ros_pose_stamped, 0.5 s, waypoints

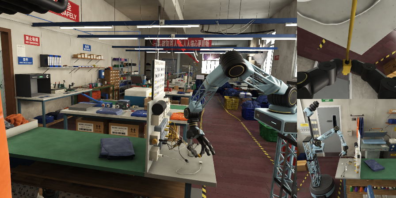R 595 73 139, -15 44 -89, -94 -33 0, 7, tips 0 -16 175, 30 95 176, 0 14 178, -30 94 176. Base. Camera 876 1412 702, 4 -99 -15, -100 -5 3
pose: {position: {x: 0.5947, y: 0.0728, z: 0.1386}, orientation: {x: -0.793, y: 0.560, z: 0.194, w: 0.139}}
gripper: {position: 0.0072}
thumb: {thumb_x: 0.0000, thumb_y: -0.0163, thumb_z: 0.1754}
index: {index_x: 0.0303, index_y: 0.0949, index_z: 0.1764}
middle: {middle_x: 0.0000, middle_y: 0.0141, middle_z: 0.1779}
ring: {ring_x: -0.0303, ring_y: 0.0945, ring_z: 0.1765}
base: {forward: 0.0000, left: 0.0000, turn_left: 0.000}

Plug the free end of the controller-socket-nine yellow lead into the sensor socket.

pose: {position: {x: 0.5943, y: 0.0744, z: 0.1380}, orientation: {x: -0.793, y: 0.560, z: 0.194, w: 0.141}}
gripper: {position: 0.0000}
thumb: {thumb_x: 0.0000, thumb_y: 0.0048, thumb_z: 0.1652}
index: {index_x: 0.0303, index_y: 0.0951, index_z: 0.1762}
middle: {middle_x: 0.0000, middle_y: -0.0207, middle_z: 0.1590}
ring: {ring_x: -0.0303, ring_y: 0.0951, ring_z: 0.1760}
base: {forward: -0.0001, left: 0.0000, turn_left: 0.000}
